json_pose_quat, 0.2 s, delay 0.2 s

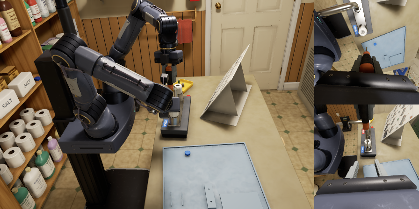R 390 -246 281, 0 71 -71, 100 0 0, 47. L 397 -91 326, 0 -25 -97, 93 -36 10, 29. Base. Camera 489 -1052 867, -14 81 -57, 99 10 -10
{"right": {"position": [0.390, -0.246, 0.281], "rotation": [0.270, -0.652, -0.655, -0.270], "gripper": 0.047}, "left": {"position": [0.397, -0.091, 0.326], "rotation": [0.105, 0.822, 0.555, -0.068], "gripper": 0.029}, "base": [0.000, 0.000, 0.000]}

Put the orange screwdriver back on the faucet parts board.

{"left": {"position": [0.394, -0.115, 0.318], "rotation": [0.123, 0.582, 0.787, -0.161], "gripper": 0.000}}
